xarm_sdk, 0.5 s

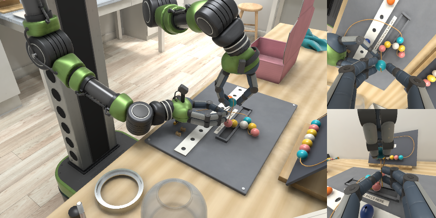R 593 -31 65, 91 41 0, 41 -91 0, 0, tips 0 -7 146, 12 8 147, -12 7 147. L 616 -22 119, 0 0 -100, 88 47 0, 17, tips 0 17 145, 12 -16 146, -12 -16 147. Base. Camera 824 -615 523, -49 65 -59, 80 60 0
right.set_servo_cartesian([593.2, -30.6, 64.9, 164.7, -89.8, 39.7])
right.set_gripper_position(0)
right.move_thumb(0.0, -7.3, 145.6)
right.move_index(11.5, 8.4, 146.7)
right.move_middle(-11.5, 7.3, 147.1)
left.set_servo_cartesian([616.0, -22.0, 119.4, -180.0, 0.0, 118.1])
left.set_gripper_position(112)
left.move_thumb(0.0, 17.5, 145.4)
left.move_index(11.5, -16.3, 146.2)
left.move_middle(-11.5, -16.2, 146.6)
base.move(0.0, 0.0, 0.0)

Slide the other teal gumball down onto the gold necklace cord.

right.set_servo_cartesian([608.4, -48.1, 65.7, 157.3, -89.7, 47.0])
right.move_thumb(0.0, 1.8, 141.3)
right.move_index(11.5, 2.0, 144.0)
right.move_middle(-11.5, 0.2, 143.5)
left.set_servo_cartesian([646.0, -33.4, 106.6, -180.1, 0.2, 118.1])
left.set_gripper_position(13)
left.move_thumb(0.0, 13.8, 144.4)
left.move_index(11.5, -14.3, 145.4)
left.move_middle(-11.5, -12.2, 145.5)
base.move(0.0, -0.1, 0.0)
